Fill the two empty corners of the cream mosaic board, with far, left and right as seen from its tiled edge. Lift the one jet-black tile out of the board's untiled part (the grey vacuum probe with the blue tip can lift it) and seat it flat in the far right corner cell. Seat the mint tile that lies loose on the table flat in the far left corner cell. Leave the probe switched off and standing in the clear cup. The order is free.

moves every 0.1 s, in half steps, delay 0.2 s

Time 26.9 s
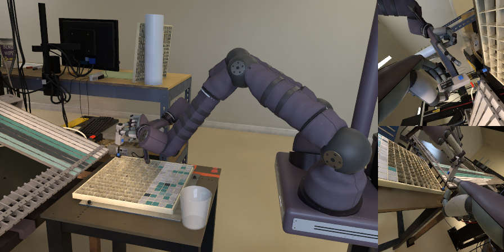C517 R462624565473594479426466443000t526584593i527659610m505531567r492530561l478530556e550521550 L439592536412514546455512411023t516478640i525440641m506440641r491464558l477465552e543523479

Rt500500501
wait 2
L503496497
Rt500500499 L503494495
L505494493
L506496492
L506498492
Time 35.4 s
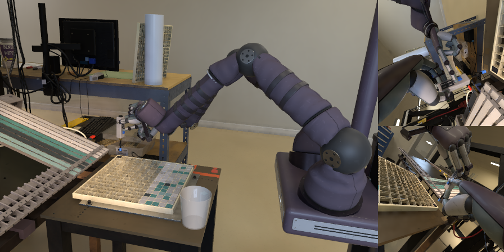C517 R454617555455583466434444450000t527584593i527660610m505531567r492530561l478530556e550523552 L438585542416535542456502410023t516478640i524440641m506440641r491464558l477465552e549515478

R531490508503500497500i499498503
R540486515505500493500t500500499i500495506 L503496497499498501500
R544490520506500492500i502494506 L503496497497498503500
R542492524506500492500t500500499i502498502
R542494527506500492500i501502498
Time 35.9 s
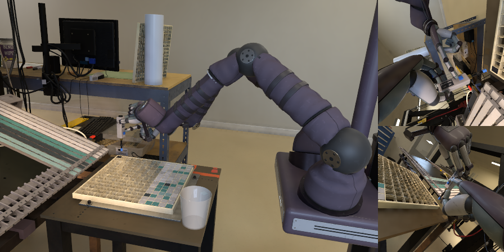C517 R458617557457584467433446449000t527583592i526658611m505531567r492530561l478530556e552520553 L438585542416535541456502410023t515478639i524440641m506440641r491464558l477465552e549515478

R542494527506500492500i500503497
R540494524506498492500t500500502i500502498
R532494518505498493500t500501503
R519494510
hold
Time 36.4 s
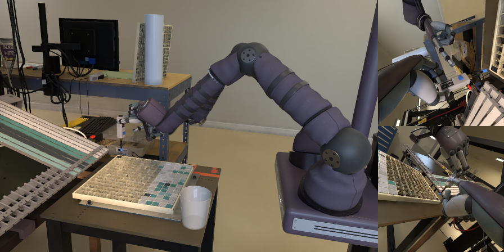C517 R465616562461587470431451447000t527583592i527659611m505531567r492530561l478530556e555516554 L438585542415535541457500410023t515478639i524440641m506440641r491464558l477465552e549515478

R506498500501500499500
hold
R501498499
hold
hold
R507496505
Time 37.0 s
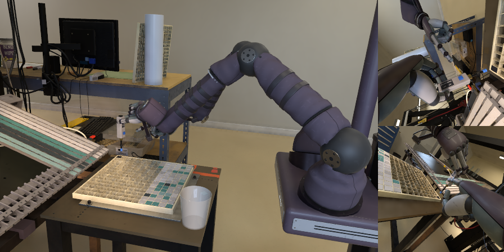C517 R468616564463588471430453446000t527584594i527659610m505531567r492530561l478530556e556515554 L438585542415535541457500410023t515478639i524440641m506440641r491464558l477465552e549515478

R513492512501500499500e500500500
R524488527e504496504
R533484540503500497500 L504498496
R543480555503500495500 L510496491501504501500
R550478565505500493500t500500499 L521496481500512500500e499494493
R550478565505500493500 L539492466500522500500
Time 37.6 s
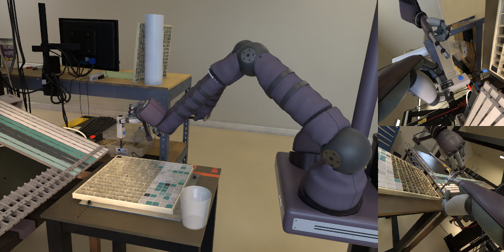C517 R472614569464589472430454445000t527584594i527659610m505531567r492530561l478530556e557513555 L438585541416535541457500410023t515478639i524440641m506440641r491464558l477465552e549514478

R547480562505500493500 L555490451500532500500
R538484549 L570488438500542500500
R529488536 L581488429500548500500
R517492519501500499500t500499499 L585488425500552500500
R511494509501500499500 L587490423499554499500
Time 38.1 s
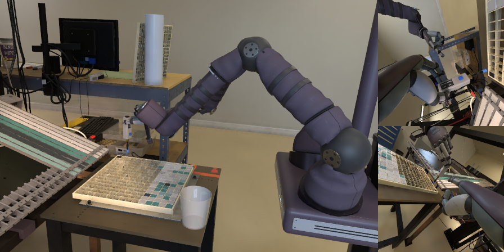C517 R480611580467591474428458444000t527584593i527659610m505531567r492530561l478530556e561511559 L449583534425534557440500420023t515478639i524440641m506440641r491464558l477465552e549509472

L588488425500554497500e485484452
Rt500500499 L587488423500554497500e484490458
L590488426500554497500
Rt500500499 L587488426499554499500
L587492426499554499500
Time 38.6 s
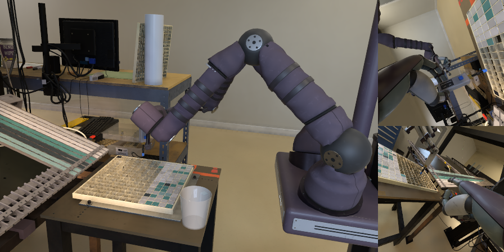C517 R481611582468591475428459444000t527583592i527659610m505531567r492530561l478530556e562511560 L466581521449534579416500445023t515478639i524440641m506440641r491464558l477465552e547505462

L587494426499554499500
Rt500500502 L587496426500554497500e478498450
Rt500501503 L587500429501556499500e476496436
L587500429501556499500e474496422
L585502430500556500500e475496418
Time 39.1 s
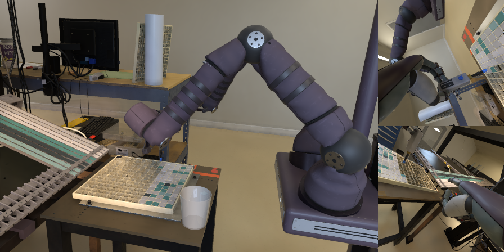C517 R481611582468591475428459444000t527584593i527659610m505531567r492530561l478530556e562511560 L484581509478535591403500477023t515478639i524440641m506440641r491464558l477465552e544503454

L585502430499554499500e478498418
L585504430499554499500e483500432
L585504430500554500500
L585504433500554500500
L580506437500554500500
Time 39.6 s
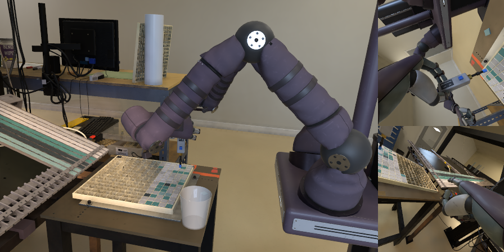C517 R481611582468591475428459444000t527584594i527659610m505531567r492530561l478530556e562511560 L501582496511535593401501511023t515478639i524440641m506440641r491464558l477465552e541502439

L576512444499554499500
L561524451499550499500
L546538465499546499500
L527550479500540500500
L513558491500536500500
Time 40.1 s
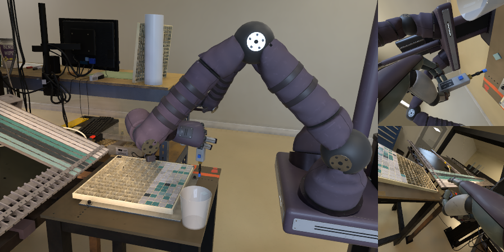C517 R481611582468591475428459444000t527584594i527659610m505531567r492530561l478530556e562511560 L516585485540535585410501543023t515478639i524440641m506440641r491464558l477465552e539503438

L503550497500526500500
Rt500500499 L500538500500520500500
L500524500
L501512499499506501500
hold
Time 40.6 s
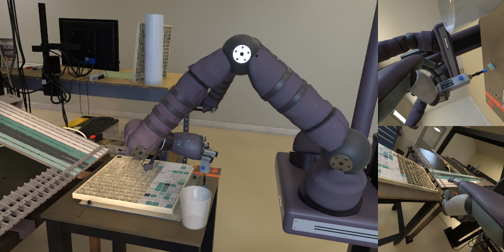C517 R481611582468591475428459444000t527584594i527659610m505531567r492530561l478530556e562511560 L518594484555535576419501558023t515478639i524440641m506440641r491464558l477465552e533511442

hold
Rt500499499
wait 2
Rt500500499
L501500499
L500508497501500499500e492512509
Rt500500499 L500516494502500496500
Rt499500500 L500518494
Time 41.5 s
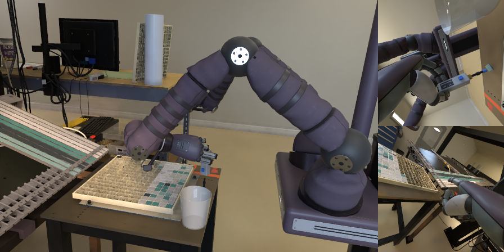C517 R481611582468591475428459444000t527583592i527659610m505531567r492530561l478530556e562511560 L518595484555536575419501559023t515478639i524440641m506440641r491464558l477465552e533511443

Rt499500502 L500516494502498496500
Rt500501503 L500510497
L501508499
L501504499t502483496m500508497
Rt500500501
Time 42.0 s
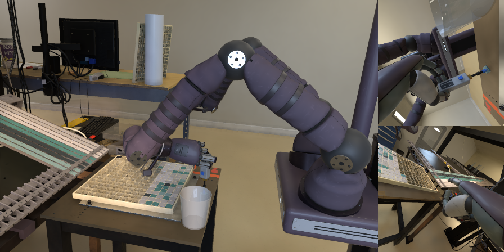C517 R481611582468591475428459444000t527584593i527659610m505531567r492530561l478530556e562511560 L518597483556534576419502558023t515478639i524440641m506440641r491464558l477465552e531514444

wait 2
L501498499
L501494499
Rt500500499 L501488499
L503484497
L503480497
